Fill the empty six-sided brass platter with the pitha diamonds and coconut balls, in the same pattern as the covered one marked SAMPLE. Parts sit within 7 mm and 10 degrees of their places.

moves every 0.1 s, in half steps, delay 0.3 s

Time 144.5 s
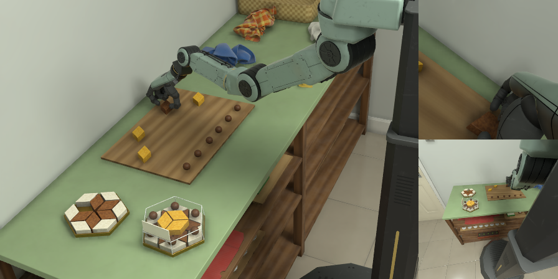C536 R433798724500600500413500549026t523525629i522588630m508552589r487548579e517734647

hold
hold
hold
R501500502
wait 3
Rt499504500i500497500
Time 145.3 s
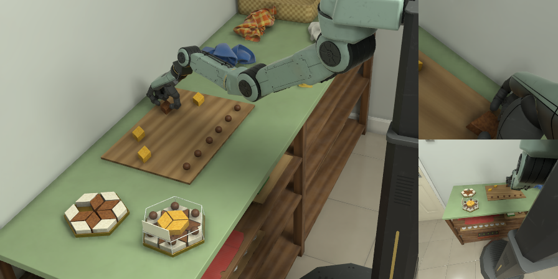C536 R433799724500600500413500549026t523525629i522588630m508552589r487548579e517734647

Rt500505500i501495500
Rt500505500
Ri500495500
Rt500499499i500499499
Rt500501499i500497499m500500497r500500497
Rm500500496r500500496
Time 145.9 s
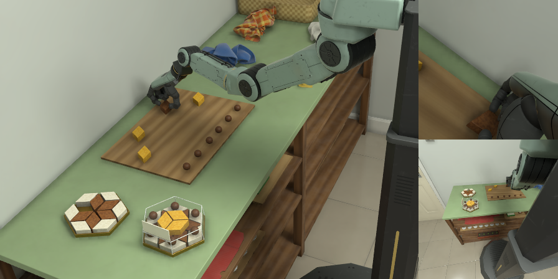C536 R433798724500600500413500549019t522529629i523583631m508552589r487548579e517734647

Rt500504499i500497499m500500496
R500496500i500496499m500500496r500500497
R500488500m500500496r500500497
R500478500m500500496r500500497
R500466500t500504499m500500496r500501497
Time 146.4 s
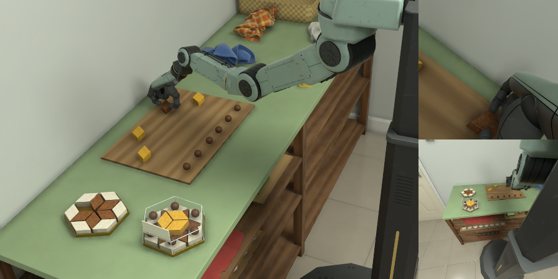C536 R433798724500600500413500549019t522529629i523582630m508552586r487548576e517734647

R496462488498498501500r500501497
R488462465498492501500i500496499m500501498
R475470436499486498500i501496499r500501498
R463480415499482498500
